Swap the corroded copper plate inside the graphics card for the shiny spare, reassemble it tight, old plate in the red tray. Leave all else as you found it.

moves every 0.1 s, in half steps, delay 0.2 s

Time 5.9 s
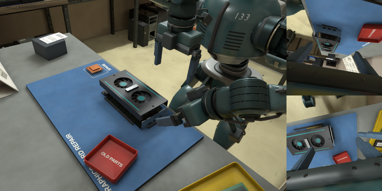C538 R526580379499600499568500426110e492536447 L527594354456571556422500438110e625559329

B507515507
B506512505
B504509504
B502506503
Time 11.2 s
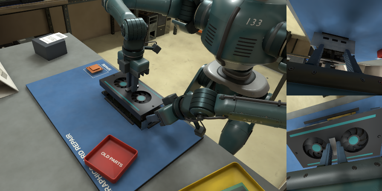C538 R496613404499600500564501423013e475556475 L516619379455571554423500436055e610565322

R500472496
R500468498
R498484500
R496486500
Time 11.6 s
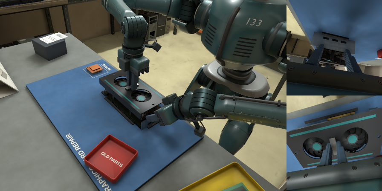C538 R497610403499600500564501423013e475555475 L516619379454571554423500436055e609565322

R496486500
hold
hold
hold
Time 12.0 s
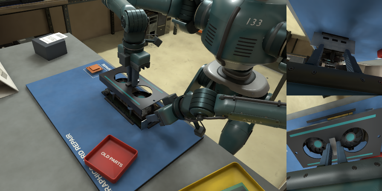C538 R497607403499600500564500424013e475553475 L516619379454571554423500436055e609566322

hold
hold
R496504502
R494504502
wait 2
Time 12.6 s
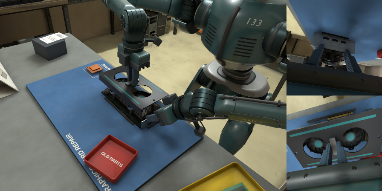C538 R497606403499600500564500423013e475553475 L516619379454571554423500436055e609566322

R498492500 L496510508
R496484500 L502500500
R486476496 L510484490
R474474492e500496500 L518468480500498498539e524476494
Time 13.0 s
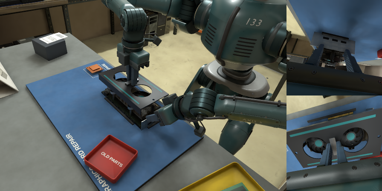C538 R496606404499600500564500423013e475553475 L516619379455571554423500436055e610566322

R448476487e502486500 L512454484500486488500
R420486481 L498452500498470474500
R400496475 L476458524494456462500
R394508475 L460468540492448454500
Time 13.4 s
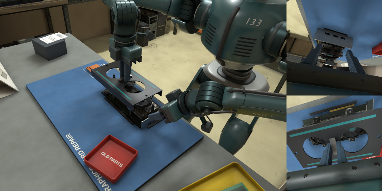C538 R488601402499600500564500423013e475551475 L518612376455573551428504431070e613561321

R392518475500500500500 L453482550485444450500e387398579
R396526473 L453494550479444450500e381412601
R400534473498500500500 L458504546475446450500e385436615
R402544475 L466510540474450452500
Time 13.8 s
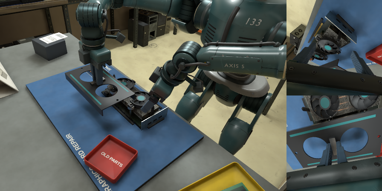C538 R465603397500600501564500423013e475553471 L510606386468590529462516409094e595541332

R414550479 L480512526474460458500
R430550481 L490510514476470466500
R454540486 L498506504486482482500
R474526492 L500502502494494494500
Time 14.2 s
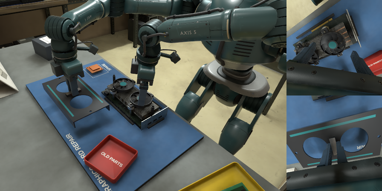C538 R446612392501600500564499423013e476557461 L504608393494600504498504400094e574532355

R488514496
hold
hold
hold
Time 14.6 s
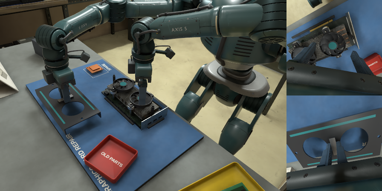C538 R441617391500600500564500423013e478560456 L504609393499600500503500400094e570533361

hold
hold
R502498500
R504496498
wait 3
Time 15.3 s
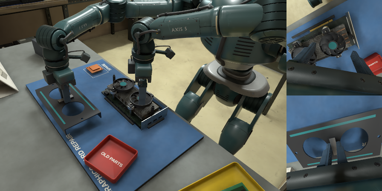C538 R441617391500600500564500423013e478560456 L504609393499600500503500400094e570533361

R502506500 L500508506502500500500
R502514502 L500518510
R500524502 L502528508
R500530500 L500532504
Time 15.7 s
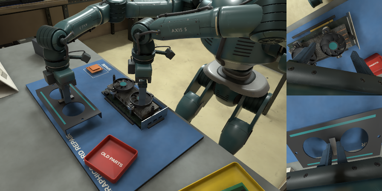C538 R442617390500600500564500423013e478560456 L504609394499600500503500400094e569533361

R500526500 L500528500
R500520500 L500520500
L500510500500502500500
L500504500e498498504
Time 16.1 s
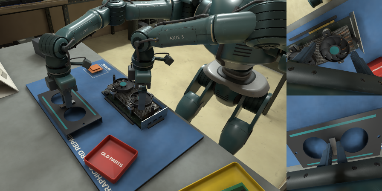C538 R442623391500600500564500423013e477563456 L504616395499600501503501400094e568536361

Le500494504
R500502500500500500510 L500500500500500500460
R500502500500500500508 L500500502500500500460
L500500502500500500460
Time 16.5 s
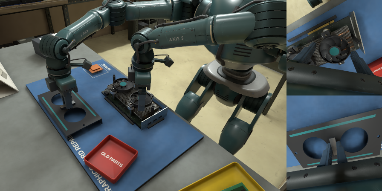C538 R442623391500600500564500423014e477563456 L504616395499600501502501400094e568536361

L500500500500500500460
L500500500500500500490
L500500500500500500490
L500500500500500500490
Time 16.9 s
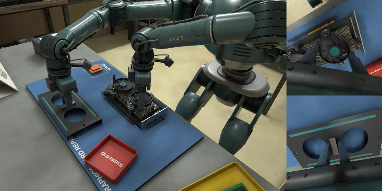C538 R442624391500600500564500423021e477563456 L504617395499600501502501400076e568536362

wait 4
R500488500 L500494500
R502474500500498500540 L500488500
R512466506500492500540 L500480500
R528466516500482500540 L502476498
R554466529500474500540 L510470492
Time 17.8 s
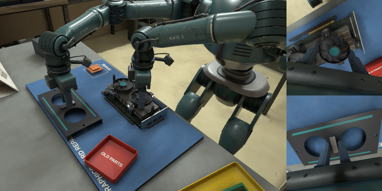C538 R442620391500600500565500424026e477562456 L504615395499600500502501400076e568536361

R578468541500468500540 L524466480
R595474549500466500540e491480578 L548470460e546466462
R603478553500466498536 L569478441e563464445
R605484555500466498500 L581494433500500498500e571472437
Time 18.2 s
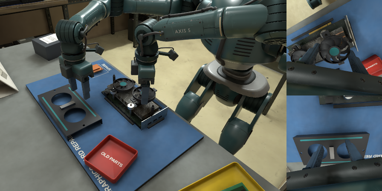C538 R455613397499600500579501439062e475559467 L508609392499600500502500400076e571532359

R603490553500466498500 L583510431e571484439
R593496549502466498500 L581530435e567494445
R580498541502466498500 L575544439e559504449
R558500529500470498500 L561552449e544512460
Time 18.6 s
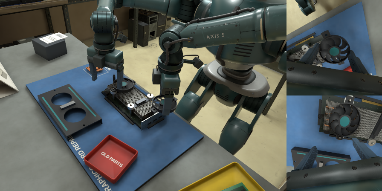C538 R474610407499600499590500457094e475556482 L522608379499600500502500400076e585526347

R538502518500476498500 L548556460e530518470
R516502508 L530546476500500498500e514516482
R504500502502496500500 L516528486
L506512494
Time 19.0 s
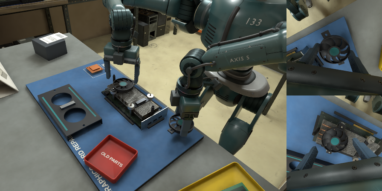C538 R487610413500600499598500479094e475556488 L536620367500600500502500400076e595528338

R500502500500500500500 L502504498
hold
R500500500
R500500500 L500502500
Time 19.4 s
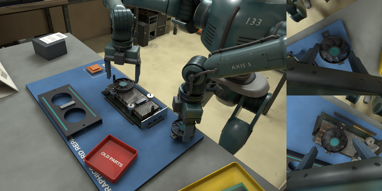C538 R488610414500600500598500479094e475556487 L537622366500600500502500400076e596530336

R502506500 L500508500
R502514500 L500514498
R500524502 L500522498
R500528502 L500528500
R500526500 L500526500
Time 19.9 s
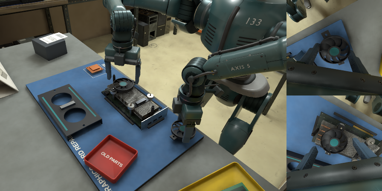C538 R488612414500600499598500479094e475556487 L537624366500600500502500400076e595531336

R500520500 L500520500e496516494
R500510500 L500510500e498512496
Le500506498
hold
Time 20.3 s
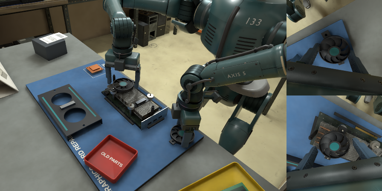C538 R488617414500600500598500479094e475559487 L537629366500600500502500400076e594534335

R500500498500500500460 L500502500500500500510
R500500500500500500460 L500502500500500500508
R500500500500500500460
R500500500500500500460
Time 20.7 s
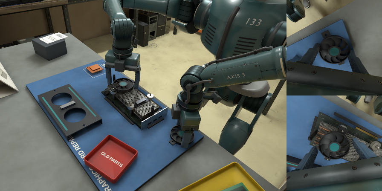C538 R488617414500600500598500479094e475559487 L537629366500600500502500400076e594534335

R500500500500500500490
R500500500500500500490
R500500500500500500490
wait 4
R500486500 L500496500
R498470500500502500500 L500490500
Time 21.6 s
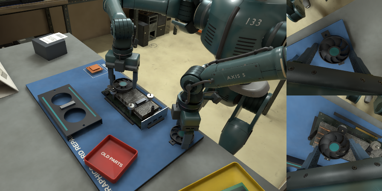C538 R488617414500600500598500479076e475559487 L537629366500600500502500400084e594535335

R484464506500516500500 L500482500
R466468516502532500500 L500476500500504500460
R436476531500548500500 L498472502500526500460
R412484541500558500500 L496468504500554500460
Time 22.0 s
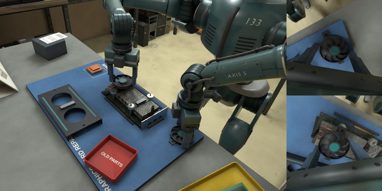C538 R487613414500600500597500478076e475557488 L537628366500600500502500400084e595534335

R398494547500562500500 L488460514500582500460e502498500
R392502547500564500500 L480454524502600500468e494498504
R392512547500562502500 L474456534502608500500e482500510
R394520547500562502500 L470464542500610500500e474506512
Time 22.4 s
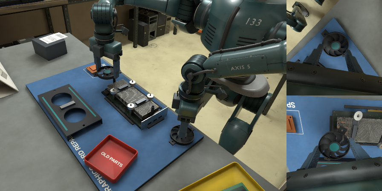C538 R470609422500600500579500439076e476557497 L536620367500600500467500406054e596533335

R398530547500562500500 L466470546500610500500e466510516
R400536547500564500500 L464476548500610500500e462514518
R414542539502562502500 L464482548500610500500e460516520
R430544531502560502500 L465486550500610500500e456518524
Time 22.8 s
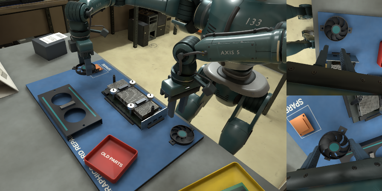C538 R448613433500600500544500410076e477559501 L530612376500600500409500458031e591534337

R452536520500552500500 L463490552502610500500e456520526
R472526512500542500500 L463494552502610500500e456522528
R488512504500524500500 L463500552500610502500e456522532
L463506552500608502500e456526534
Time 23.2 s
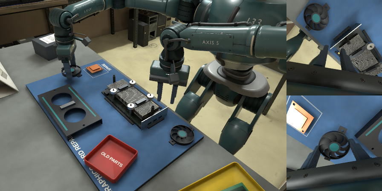C538 R433620440500600501506500400076e477562500 L524609385500600500403500526031e582537342

L466510546500610500500e460528532
L472514538500608500500e466532526
L480514526500594502500e480522516
L488510516502574500500
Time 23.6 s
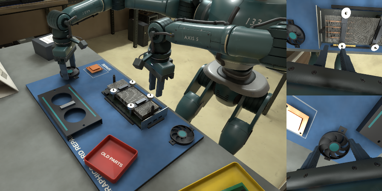C538 R431623441500600500491500400076e477562499 L516609397500600500451500587031e573543350

L496504508502542500500
hold
L500500500
hold
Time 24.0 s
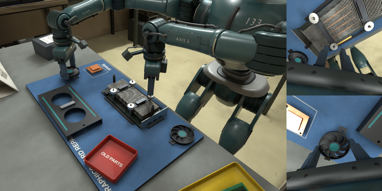C538 R431623441500600500491500400076e477562499 L513612402500600501513499599031e570547352

R500502500 L500502500
R500508500 L500508498
R500516498 L500516498
R498524498 L500522498
R498528500 L500526500
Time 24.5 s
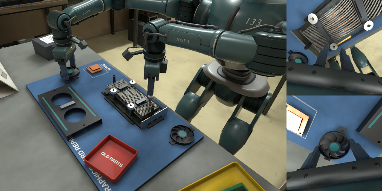C538 R431623441500600500491500400076e477563499 L513612402500600501513499599031e570547352

R500526500 L500524500
R500520500500500502510 L500520500498500500469
R500510500500500502508
L500504500500500500500
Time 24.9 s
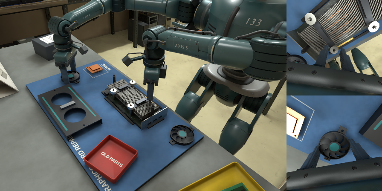C538 R431629440501600500491500400076e476564499 L513617401500600501513499599031e569550352

hold
L500500500500492500500
L500500500500450500500e502488502
L500500500500404500500
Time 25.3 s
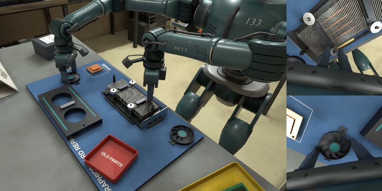C538 R431630440500600500492500400084e477565499 L513618401500600500513500599021e569551352

L500500500500382500500e502482504
L500500500500376500500
L500500500500376500500e500478508
L500500500500376500500
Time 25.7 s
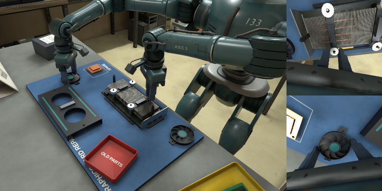C538 R431630440500600500492500400084e477565499 L513618401500600501458499591021e569548353

L500500500500378500500
L500500500500376500500e500478510
L500500500498378500500
L500500500498374500500e500474514
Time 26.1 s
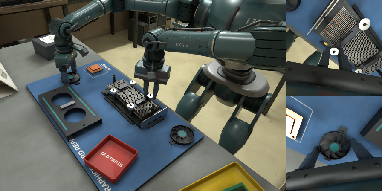C538 R431630440500600500491500400084e477565499 L513618401500600501403499523021e569545354

L500500500500376500500
L498500500500378500500e502474514
L498500500500378500500
L498498498500376500500e502470520
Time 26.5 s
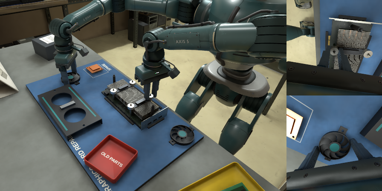C538 R431630440500600500491500400084e477565499 L513618402500600500415500447021e569540356

L498498498500376500500
L498498498500376500500e502470522
L498498498500376500500
L498498498498374500500
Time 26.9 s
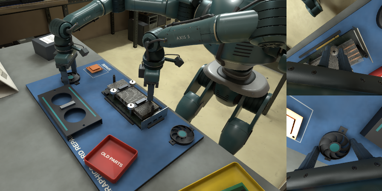C538 R431630440500600500491500400084e477565499 L513618402500600501499501400021e569534360

L498498498498378500500e500482516
L498498496498376500500e502494504
L498498496498378500500e502500498
L498498496498384500500e502498500
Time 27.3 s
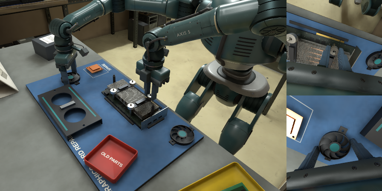C538 R431630440500600500491500400084e477565499 L513619402500600501578501437021e569529365

L498498496500426500500
L500498496500470500510
L500498496498494500505
hold
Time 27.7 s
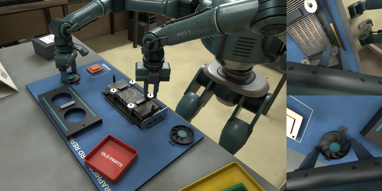C538 R431630440500600500491500400084e477565499 L513618402500600501600500507021e570529365

hold
L498500498500510500508
L498496500500552500500
L498492500500596500500
